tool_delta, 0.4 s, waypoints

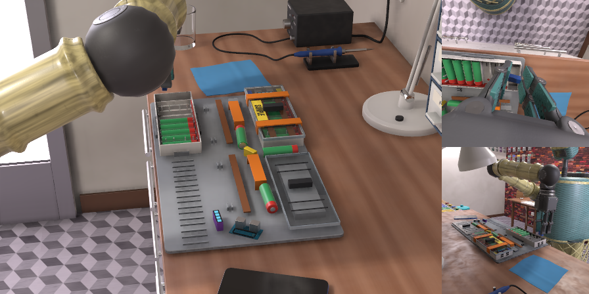R -136 633 1353, 1 100 1, 7 -1 100, 25. Camera 713, -1 51 86, 100 2 0

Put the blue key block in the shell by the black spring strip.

R514495509500501477491
